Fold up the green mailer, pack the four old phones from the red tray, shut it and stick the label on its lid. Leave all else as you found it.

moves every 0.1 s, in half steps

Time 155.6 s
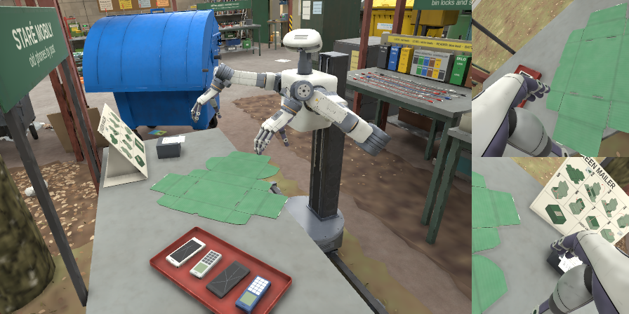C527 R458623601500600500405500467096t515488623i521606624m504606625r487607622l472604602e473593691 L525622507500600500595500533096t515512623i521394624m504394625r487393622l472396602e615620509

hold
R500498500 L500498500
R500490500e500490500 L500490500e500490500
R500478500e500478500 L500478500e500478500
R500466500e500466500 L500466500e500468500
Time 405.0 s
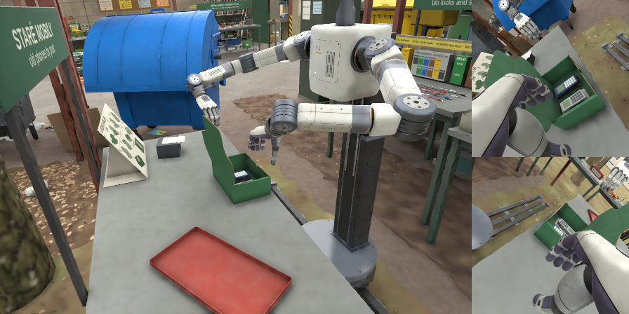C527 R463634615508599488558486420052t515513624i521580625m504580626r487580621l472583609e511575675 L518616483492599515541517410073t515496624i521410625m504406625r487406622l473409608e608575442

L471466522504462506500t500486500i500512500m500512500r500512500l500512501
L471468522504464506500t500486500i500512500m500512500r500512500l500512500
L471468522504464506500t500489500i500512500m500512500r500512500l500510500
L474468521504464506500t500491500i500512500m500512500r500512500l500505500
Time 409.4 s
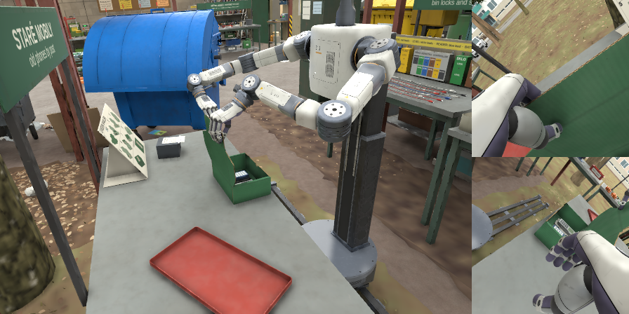C527 R463634615508599488558486420052t515513624i521580625m504580626r487580621l472583609e511575675 L477612511481598492590521538002t515466624i521449625m504449625r487448622l473444610e566584466

Lt503473489i499510494m500505496r501504498
L502500501499500502500t505464483i499514492m500507495r501506497l500502499
L504500501495500515500t504467483i499514492m500508495l501502499
L506500502489500528500t504468484i497514493
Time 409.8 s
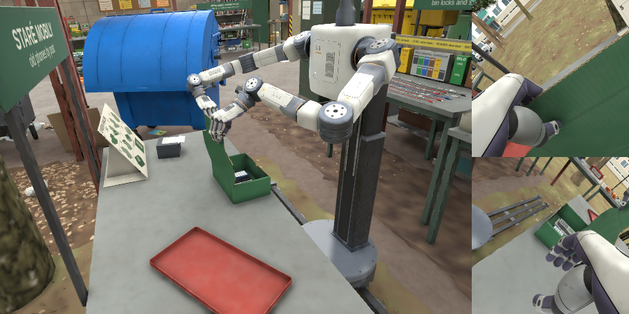C527 R463634614508599488558486420052t515513624i521580625m504580626r487580621l472583609e511575675 L477613511475596489589528537000t515462624i525450624m503449624r487448622l473445609e568585465

L509502503487500533500m501508496
L508502503486500535500
L496506499486498535500i493514493
L485510495486498535500e516524503
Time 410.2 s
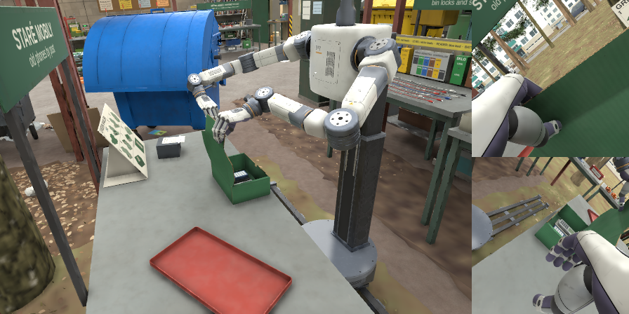C527 R463634615508599488558486420052t515513624i521580625m504580626r487580621l472583609e511575675 L477613511452585480579552532000t515462624i522449624m503449624r487448622l473444609e572590464

L482512492486498535500e513522504
L482516492485500537500e513524506
L482518492485500537500
L480522489485498537500
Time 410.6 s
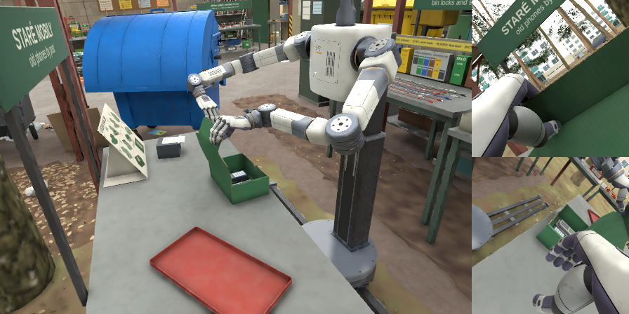C527 R463634615508599488558486420052t515513624i521580625m504580626r487580621l472583609e511575675 L473614510434570473565571526000t514461624i519449624m503449624r487449622l472445609e575595465

L480524491488498536500
L482526492488498536500
L484528492486500535500e499524523
L485528493486500535500e495522526
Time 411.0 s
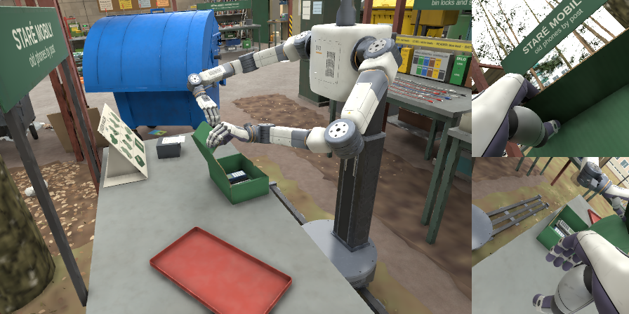C527 R463634615508599488558486420052t515513624i521580625m504580626r487580621l472583609e511575675 L469616508419548466544588518000t514461623i518448624m503449625r487448622l472445609e576600469

L487530494488500536500e492524531
L489530496488498534500
L489530496488500534500t505470485m502510495r502507497
L489528496489500532500
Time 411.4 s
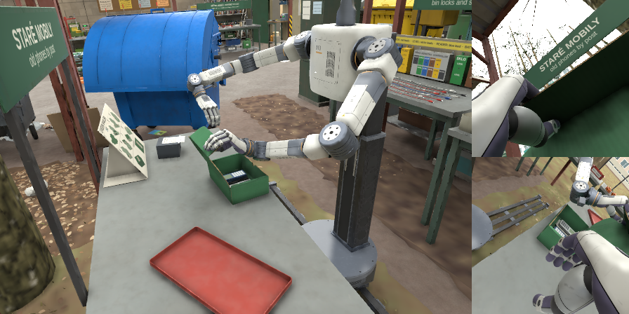C527 R463634615508599488558486420052t515513624i521580625m504580626r487580621l472583609e511575675 L466619507409519462518598507000t514460623i518448625m504448625r487448622l472444609e574605475

L492524499493500521500
hold
hold
hold
hold
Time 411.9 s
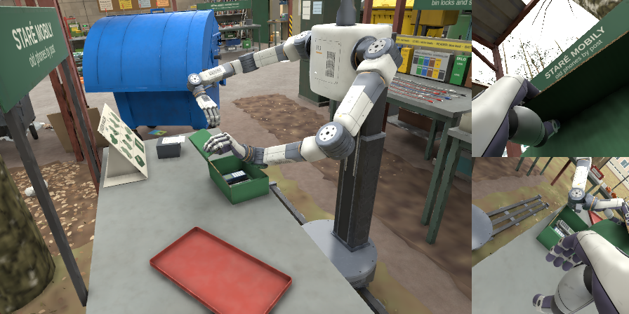C527 R463634615508599488558486420052t515513624i521580625m504580626r487580621l472583609e511575675 L466620506408512462511599504000t514460623i518448625m506448625r488447622l472444609e572606479

hold
R497502501
hold
R497502501
R497502501
hold
L501508503503500497500
L520498511509500486500
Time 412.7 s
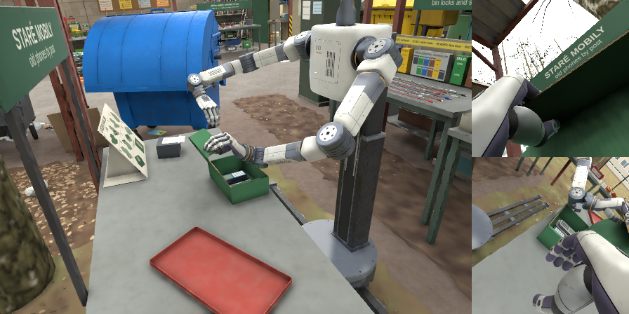C527 R463634615508599488558486420052t515513624i521580625m504580626r487580621l472583609e511575675 L466620507408513462513599504000t514460623i518448625m506448625r488447622l472444609e572606478

L540488518513498475500
L553480524515500469500e536490457
L556480523515500467500e530488462
L554482522513500467500
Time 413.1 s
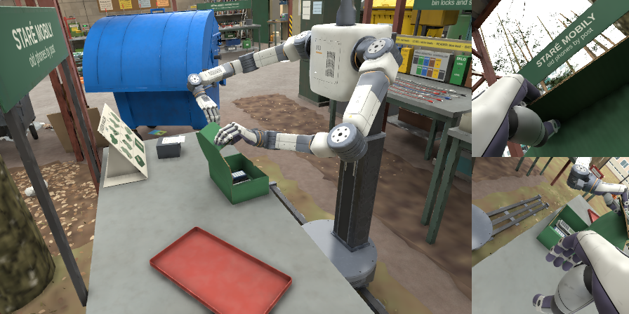C527 R463634615508599488558486420052t515513624i521580625m504580626r487580621l472583609e511575675 L476616511413533464530594512000t514460623i518448625m506448625r488448622l473446609e579604470

L549482519512500470500t504478490i501514493m499508495r500506497l500501500
L530488510508500482500t501492497i501504498m500503498r500502499l499500500
L511494504t500500499i500498500m500498500r500498500l500498500
Lt500502500i500496501m501496501r500495501l500496500
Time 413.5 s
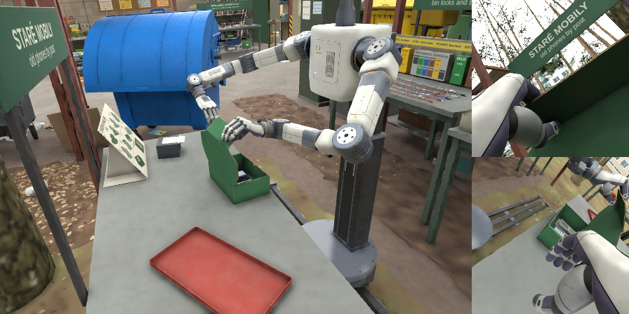C527 R463634615508599488558486420052t515513624i521580625m504580626r487580621l472583609e511575675 L483614514418547466544588517000t514462624i519448624m505448625r488448622l472446609e582604467

Lt500504500i499495501m501494501r500496500l500494500
L500500500t501513500i500486500m500489500r501488500l499488501
Lt501511501i501488500r501490499l498488501
Lm499492500r500492500l500491500
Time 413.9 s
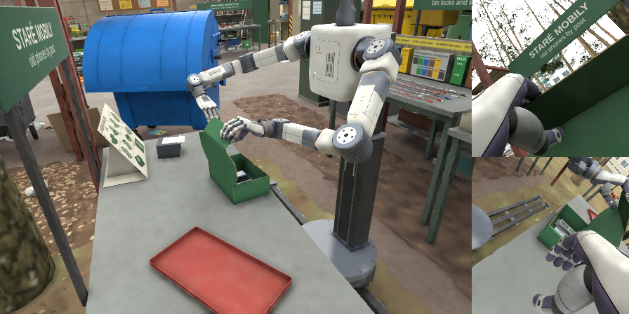C527 R463634615508599488558486420052t515513624i521580625m504580626r487580621l472583609e511575675 L483614514418547466543588518020t515472624i518436625m505437625r488437622l472434610e582604467

Lm499495500r499494500
Li502499500l501498500
L504496501501500498500
L528478511503498492500
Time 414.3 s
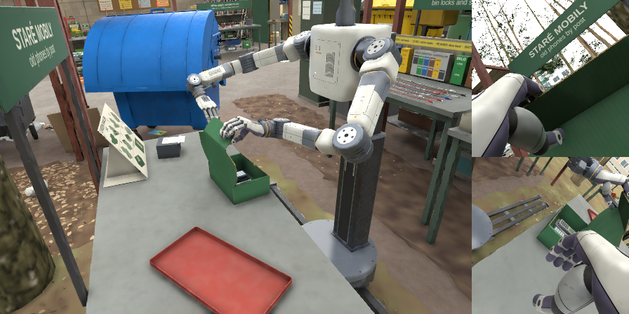C527 R463634615508599488558486420052t515513624i521580625m504580626r487580621l472583609e511575675 L483614514419547466544588518027t515475624i520433625m504432625r487432622l472430609e583604467

L552458522506500487500e508492488
L566448522505504485500e511486480
L564450515504508482500t500504500i500495501m500496500r500496500l500496500e515480473
L547470497500518481500e532466456
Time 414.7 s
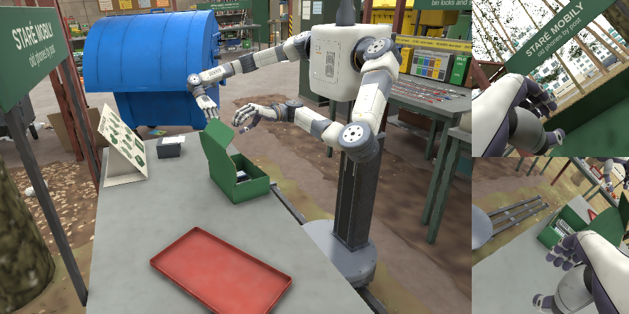C527 R463634615508599488558486420052t515513624i521580625m504580626r487580621l472583609e511575675 L497604519424558472555581519031t515476624i521430625m504430625r487430622l472428610e585601463

L529488476498528482500e551446437
L520498467497532484500i500499500e562434428
L516500465497534484500
L515500467495536484500
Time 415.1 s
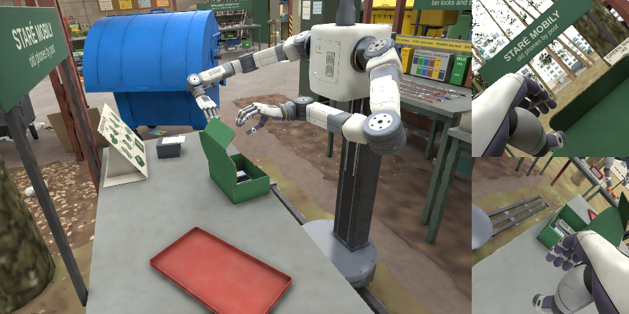C527 R463634615508599488558486420052t515513624i521580625m504580626r487580621l472583609e511575675 L501603513426566485566575505035t515478624i521428626m504428625r487428622l472426610e597589450

L515498467495536484500
L513500467497534484500
L513500467497534484500
L513502467495534484500
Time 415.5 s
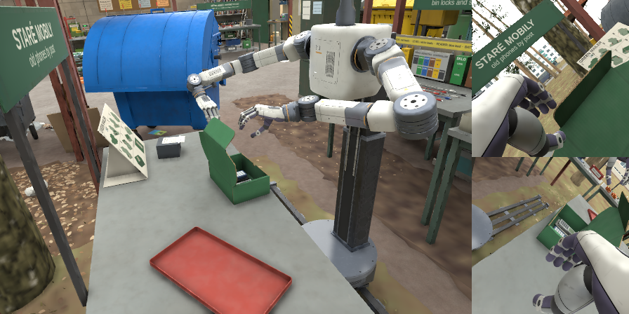C527 R463634615508599488558486420052t515513624i521580625m504580626r487580621l472583609e511575675 L505604506434575503573565482035t515478624i521428626m504428625r487428622l472426610e611574442

L513500468495536484500
L510500470497536484500
L510500472497534484500
L508500475496530486500
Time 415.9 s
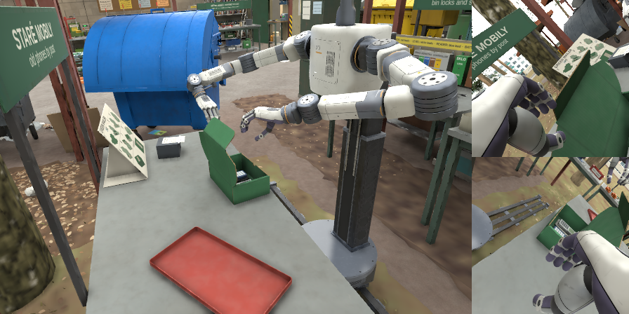C527 R463634615508599488558486420052t515513624i521580625m504580626r487580621l472583609e511575675 L508604500445582515573556461035t515478624i521428626m504428625r487428622l472426610e618561438

L507500479498526489500
L506500481497526491500
L505502479494528492500
L503502472492532491500
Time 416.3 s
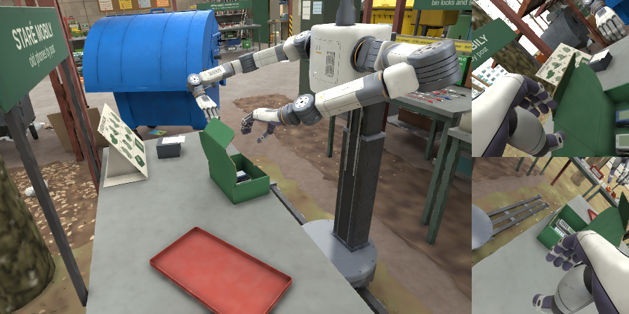C527 R463634615508599488558486420052t515513624i521580625m504580626r487580621l472583609e511575675 L509605496454586523567550445035t515478624i521428626m504428625r487428622l472426610e614543439

L503506472492534493500e459432516
L501506471492536493500e466464512
L503510473491536495500e468488508
L499508477490538499500e469504504
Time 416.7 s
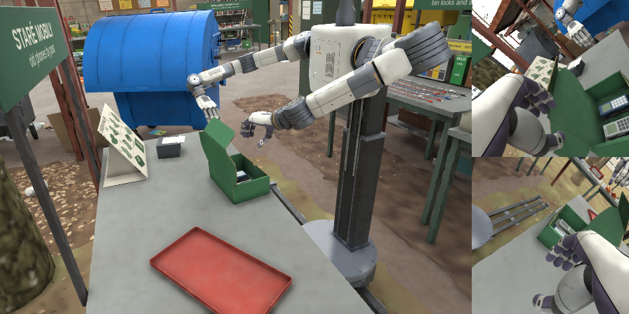C527 R463634615508599488558486420052t515513624i521580625m504580626r487580621l472583609e511575675 L510606490464589528552544427035t515478624i521428626m504428625r487428622l472426610e607533441

L496510480491538501500e472518501
L494510481491536503500e468526502
L491512482490536505500e472532501
R499498497500498500500t500506500i500495500m500495500r500495500l500496500 L489512484490536509500e470534502
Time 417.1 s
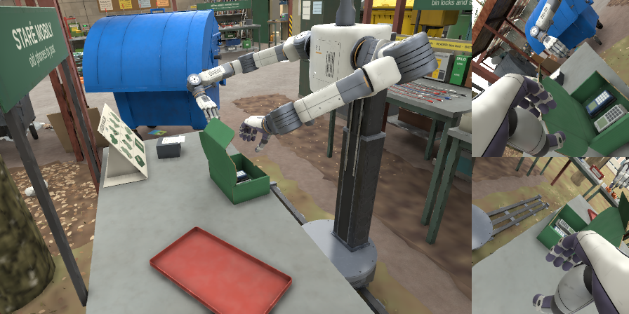C527 R463634615508599488558486420052t515513624i521580625m504580626r487580621l472583609e511575675 L509608486469590531528539412035t515478624i521428626m504428625r487428622l472426610e601538441

R496490480492488504500 L489512484490534511500e466526506
R495484458486476510500t500506500i500495500m500494500r500495500l500496500 L488512485492534512500
R493480447483470513500t500504500i500496500m500495500r500496500l500496500 L487512487492534512500
R491478446481468513500t501507499i500496499m500498499l500496500 L485512489491534514500
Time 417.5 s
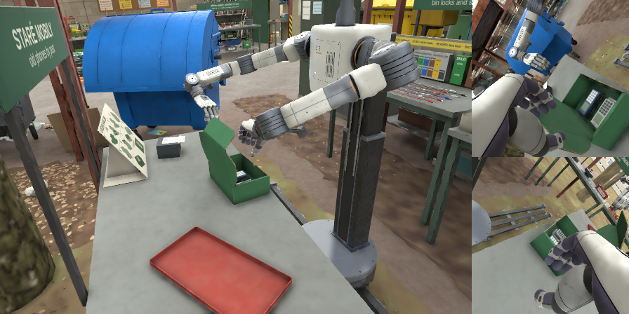C527 R462631607504598481570484430039t515519624i521574625m504574626r487575621l472578609e508576671 L507610483469589533505536407035t515478624i521428626m504428625r487428622l472426610e593543443

R491478446482468511500t500502500i500498500m500498500 L483512488490534516500
R491478446481468513500t501508498i500495499m500497499l500498500 L484512490492534516500
R491478446481470513500t500499500i500500501m500499500 L484512490492534516500
R493480447481468513500 L484514490492534516500
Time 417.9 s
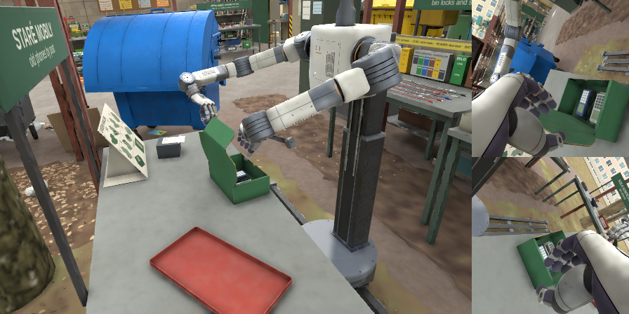C527 R459626594502594467587482453031t516525623i521571625m504571625r487573621l472575609e503578662 L503613481467587536474528408035t515478624i521428626m504428625r487428622l472426610e584546446

R492480449481468513500 L482514490492534516500
R490480448481468513500e477494448 L482512490492534516500
R490480448482470511500m500501500e478490446 L482514490492532516500
R491480446481470513500 L482514490492532516500
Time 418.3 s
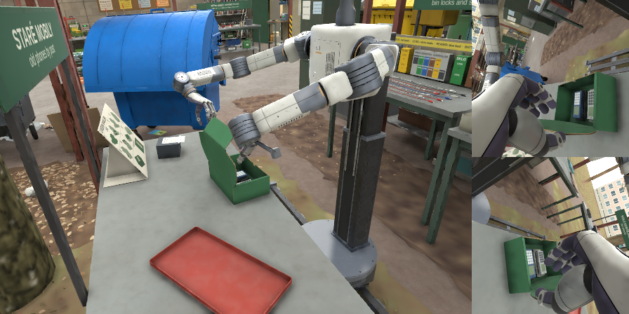C527 R458621583503589454596485477034t515522624i521572626m504572625r487573621l472575609e499577651 L499616479466585539449518416035t515478624i521428626m504428625r487428622l472426610e575549451

R491480446483468513500 L483514488492534516500
R490480448484470511500 L482512490492532516500
R493486464489480507500 L489508494494520511500
L497504497
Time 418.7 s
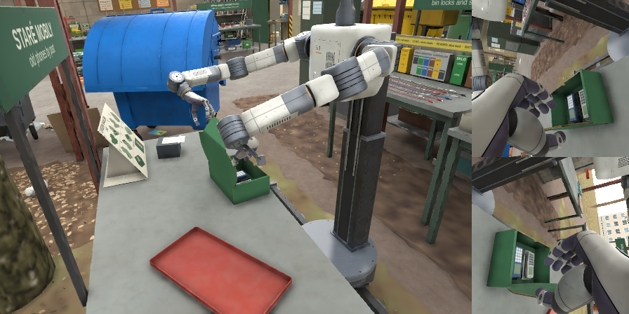C527 R456618573506584446599490496035t515522624i521572626m504572625r487573621l472575609e496575639 L496618477465584542433509426035t515478624i521428626m504428625r487428622l472426610e568552456

R502500501499500502500
R501500503
hold
R499502497 L499502502
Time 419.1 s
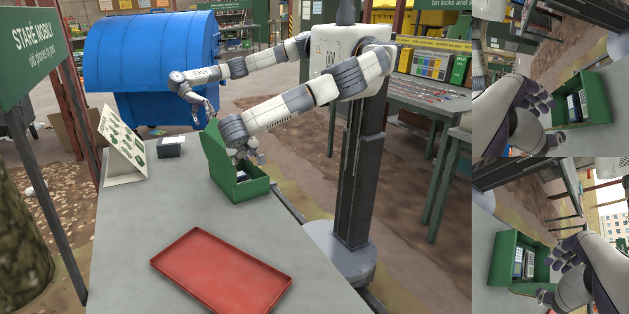C527 R456618573505584446600491496035t515522624i521572626m504572625r487573621l472575609e496575639 L496618477465584542433509426035t515478624i521428626m504428625r487428622l472426610e568552456

R493520477499502502500 L498524512499494504500
R488542456498504506500 L498546525498488506500
R489552452498504506500 L495554528499490504500
R496550463 L486550523
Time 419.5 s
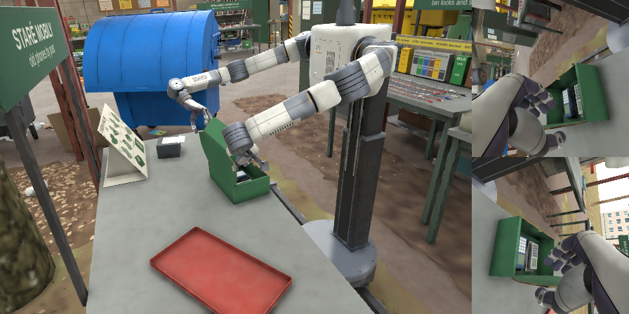C527 R454626565502583445600494494035t515522624i521572626m504572625r487573621l472575609e496577632 L495627482461583539437507422035t515478624i521428626m504428625r487428622l472426610e569554455

R498548468 L478546520
R499546472 L478542520
R500530481 L487528514
hold
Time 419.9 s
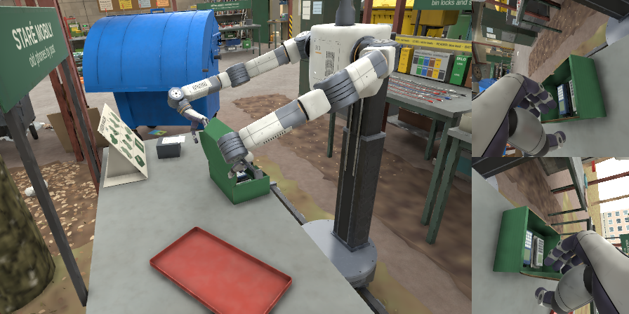C527 R454634560502583445600494494035t515522624i521572626m504572625r487573621l472575609e496580624 L491634485461583539437507422035t515478624i521428626m504428625r487428622l472426610e564560459

hold
Rt500503500i500493499m500496500r500496500l500495500 Lt500495500i500506500m500505500r500505500l500504500
Rt500504500
Rm500496500r500496500l500495500 Lt500495500i500506500m500505500r500505500l500504500
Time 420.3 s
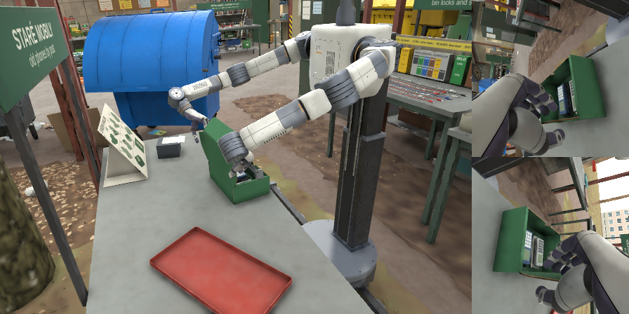C527 R454634561502583445600494494027t515525624i521566625m504569625r487569621l472570609e496580624 L492634485460583539437507422027t515474624i521433626m504432625r487432622l472429610e564560459

Rt500503500i500496500m500496500r500496500l500495500 Lt500495500i500506500m500505500r500505500l500505500
Rt500503500i500497500m500496500r500496500l500495500 Lt500496500i500506500m500505500r500505500l500505500
Ri500496500m500496500r500496500l500495500 L500500500t500496500i500506500m500505500r500505500l500505500
R500500500t500503500i500496500m500495500r500496500l500494500 Lt500496500i500507500m500505500r500505500l500506500
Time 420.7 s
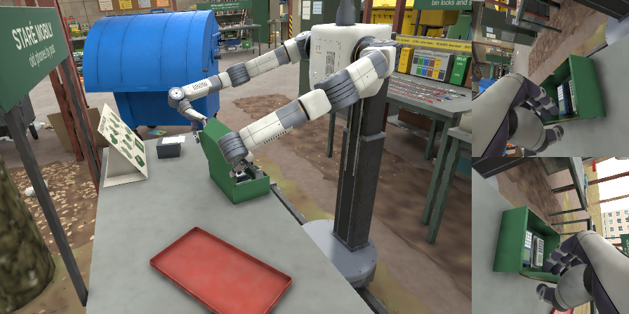C527 R454634561502583445600494494020t515528624i521562625m504564625r487565621l472565609e496580624 L492634485460583539437507422016t515470624i521440626m504438625r487438622l472435610e564560459

Rt500503500i500496500m500496500r500496500l500494500 Lt500496500i500506500m500505500r500505500l500506500
Rt500503500i500496500m500495500r500496500l500494500 Lt500495500i500507500m500505500r500505500l500506500
Rt499503500i500496500m500495500r500496500l501500500 Lt500495500i500507500m500505500r500506500l500506500
Rt499499500i500496500m500495500r500496500 Lt500500499m500505500r500506500l500506500
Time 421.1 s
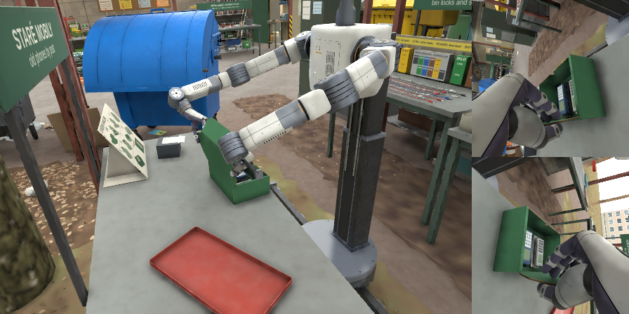C527 R454634560502583445600494494012t515531624i521557625m504558625r487560621l472561610e496580624 L492634485461583539437507422005t515466625i521447626m504444626r487443622l472442610e564560459

Ri500496500m500495500r500495500 Lt500501500m500505500r500500499l500506500
Ri500496500m500495500r500495500 Lt501492498i500505498m500501499r501503499l500502499
Ri500496500m500495500r500498500 Lt502478493i499509496m500503497r501504498l501503499
Rt501506499i500498499m500499499l499499500 Lt504466486i498514493m500506496l501503499
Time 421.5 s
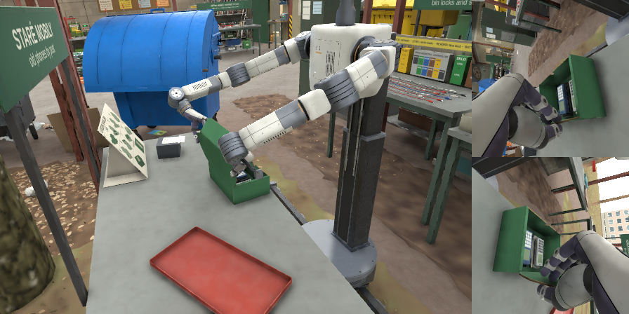C527 R454634560502583445600494494009t514528624i521553625m504553625r487557622l473562610e496580624 L492634485461583539437506422001t515466625i521454624m504447624r488445622l472445609e564560459

Rt502519495i500493497m501498498r501497499 Lt505464483i498516492m500507496r500504498l501502499
Rt503528489i499489494m501495496r501496498l500498499 Lt505464483i498517491r500504498l501503499
Rt503528488i499488494m501492496r501495498l500497499 Li497519490m500507497
R500502500502502501500t503527488i499488494m500489495r501493497 L502500501500498500500i497520490l500501500
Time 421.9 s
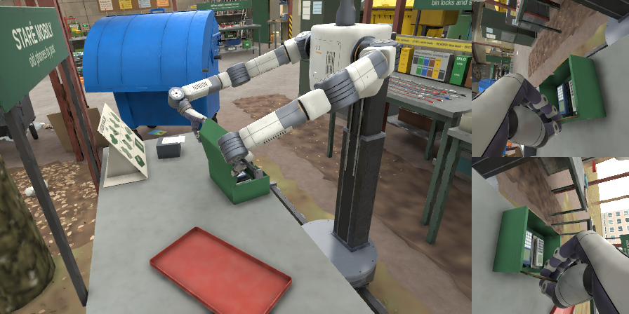C527 R454634560502583445600494494000t515537623i521549623m504554625r487556621l473559609e496580624 L492634485461583539437507422000t515463624i521452625m504448624r487446621l473447609e564560459

R513502504499512502500r501494498l500499500e506512557 L510500508499486504500m501508496e527480475
R531502508494524504500t503527488i498486494m501487494 L524500517500476506500e553468455
R544502508490530505500t504529487l500499500 L532500525501468509500e568476447
R545502505489532507500 L528502529501464509500
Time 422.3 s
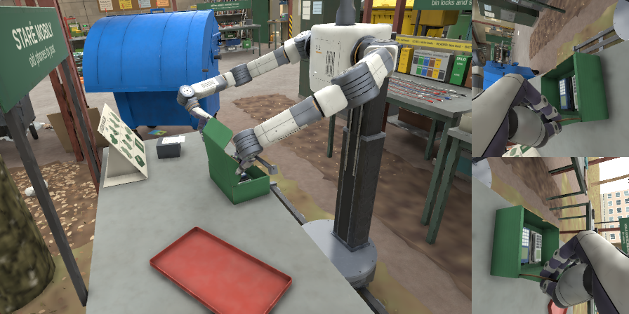C527 R460634562489581443597497478000t514536623i520547623m506551624r488554621l473558609e499584641 L496634489450581530452503412000t514464624i521453625m505449624r487446621l473447609e574555452

R539504496489534507500m499491495 L521502526502464511500
R536504493487534508500 L516502527502464513500
R535504491487534508500 L516504529502464513500
R532506487489534509500t506529487i500486493r500499500 L513504530500464513500m500506497l500502499
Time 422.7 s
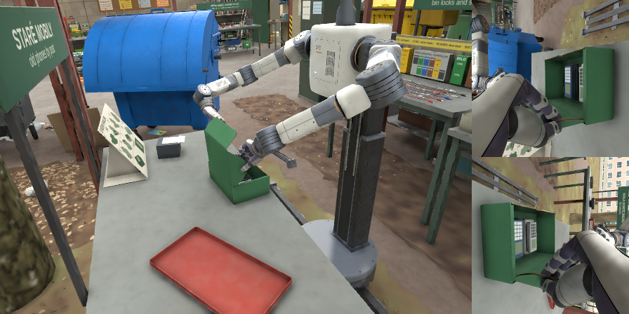C527 R467634562470576442589500454000t514537623i520548624m504550624r488552620l473558609e507589659 L500634493437576515477500403000t515464624i521453625m505449624r487447621l472447609e587553445

R528506486489534509500 L509506530499464515500
R526508486488534511500i500485492m501493496r500499500 L506506532499464515500
R526508486488534511500e526500542 L506508532499466515500
R526510486490534509500 L504508531499466515500
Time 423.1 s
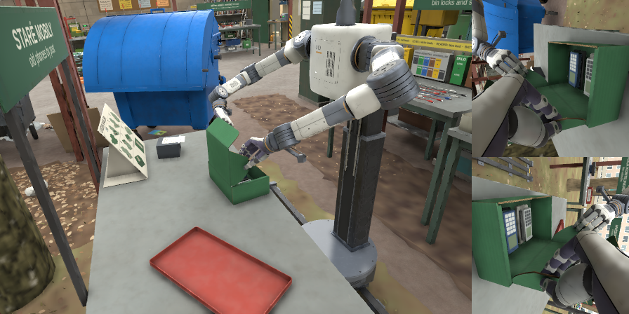C527 R471634560453569446577502436000t515537623i520549624m504550624r488551620l473558609e513590669 L501634498429571499500498400000t515464624i521453625m504450624r487448620l472448608e593553442

R524510485490534509500 L502508530499464515500i497520489r501501500
R523510482490534509500t505527487i499483491r500499500 L500508532497464514500
R523510480490532509500 L498508531497464514500
R522510480491530508500e533552496 L497508527497466514500
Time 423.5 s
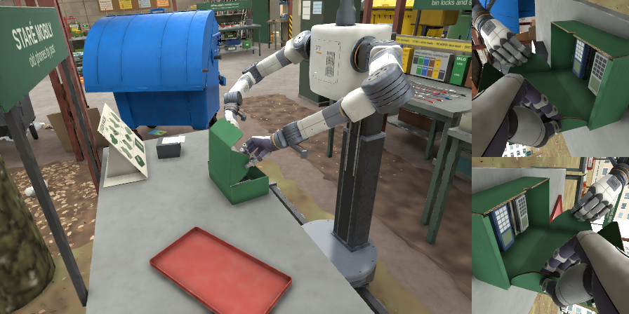C527 R475636557436563455558502419000t515537623i521549624m505550624r488551620l473558609e517590673 L502636503426564479526498404000t515463624i521452625m504450624r488448620l472448608e591556443

R522510480490530509500e553580488 L497508527497468514500
R523514482488532511500 L497510528499468516500
R523520487485530514500 L499516529497470520500
R523528495485524520500 L506524525494476525500
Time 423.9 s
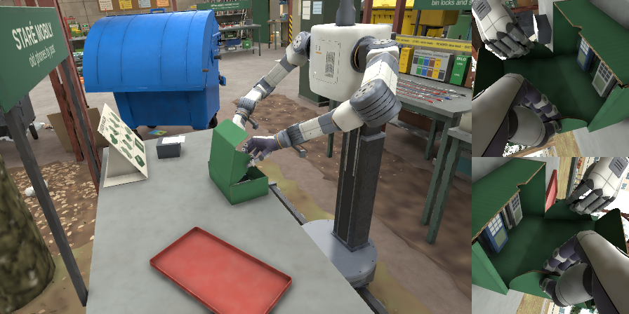C527 R480638554422552466538497408000t516537623i522550624m505549624r488550620l473558609e530608670 L502638509426553459550502413000t515463624i521451625m504450624r488448620l473448608e586566446

R525538502483514524500 L512534521492484529500i497523488
R525548508484506528500 L518544517488492534500
R521554513485502531500i497482490m500495497r500499500 L521550513484500535500r499500500
R516558514487498533500 L521554507482504536500
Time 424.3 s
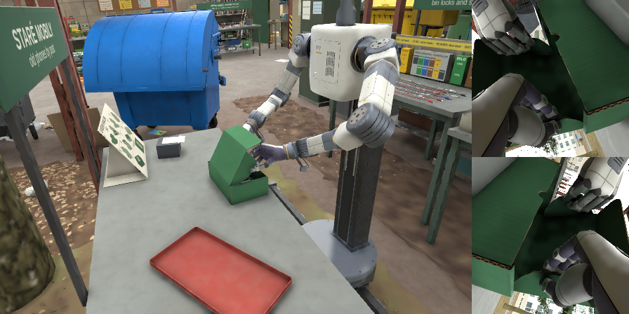C527 R484644555413533464535492407000t516538623i522550624m504549623r488550620l473558609e551621668 L506645511419534451554506416000t515463624i521451625m504450624r488448620l473448608e587583451

R511552512488496530500 L515546505486504529500r500502499e502552524
R504534506 L508526503492504516500
R499516502i497481490r500498499 L501508503496502505500
R499508502502502501500
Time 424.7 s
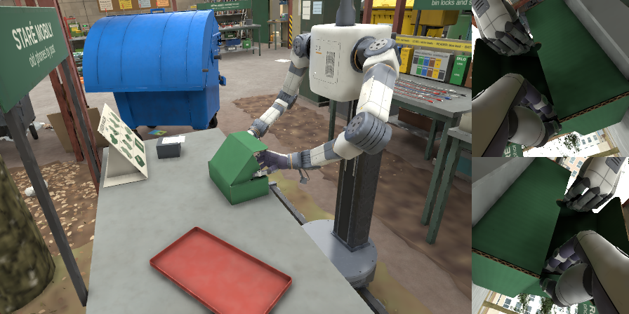C527 R486649557410519461538492408000t515538623i522550625m504550623r488549620l473558609e560625667 L508651512415519451551508414000t515463624i521451625m504450623r488449620l473448608e587590455

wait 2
Lt502479492i499515494m500503499r500501500
Lt500496499i500503499m500501500r500501500
Rt504526488i497480489m500495498 Lt500502500i501498500m500498500r500498500l500498500
Lt501503500i502495501m500496500r500496500l500496500
